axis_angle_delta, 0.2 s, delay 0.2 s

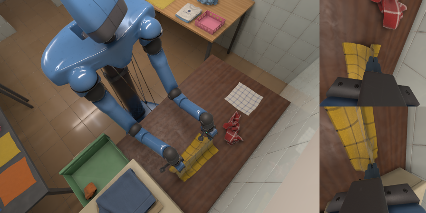R 656 -149 134, 36 0 -93, 93 -3 36, 2. L 666 135 134, 36 0 -93, 93 -4 35, 2. Base. Camera 686 -232 1232, -35 24 -90, 70 71 -8

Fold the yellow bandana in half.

right position: 0.1 -0.1 5.1; rotation: 0.02 -1.00 -0.02 8.2; gripper: 0.1
left position: 0.1 0.1 5.1; rotation: -0.01 -1.00 -0.01 8.1; gripper: 0.0
base: 0.0 0.0 0.0
